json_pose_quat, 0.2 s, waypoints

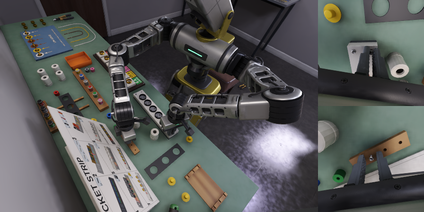R 524 -21 27, 0 0 -100, 44 90 0, 22. L 377 110 50, 0 0 -100, 89 -46 0, 8. Base. Camera 720 251 696, -51 -34 -79, -64 76 9
{"right": {"position": [0.524, -0.021, 0.027], "rotation": [0.001, 0.225, 0.974, -0.001], "gripper": 0.022}, "left": {"position": [0.377, 0.110, 0.050], "rotation": [0.000, -0.854, -0.520, -0.002], "gripper": 0.008}, "base": [0.000, 0.000, 0.000]}

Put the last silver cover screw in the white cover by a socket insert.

{"right": {"position": [0.524, -0.021, 0.028], "gripper": 0.000}, "left": {"gripper": 0.000}}
